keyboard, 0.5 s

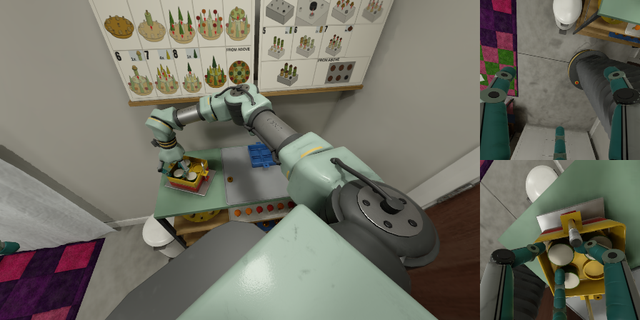R -264 545 422, -5 100 -6, 86 7 51, 53, tips 0 -34 146, 30 16 146, -30 17 146. L -439 298 5, 0 100 0, 64 0 77, 142, tips 0 82 147, 71 -41 147, -71 -41 147. Base. Head -39 48. Camera 633, 0 74 67, 100 0 0

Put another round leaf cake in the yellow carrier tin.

R> d1 r33 z7 thumb 0 -2 0 index 1 1 0
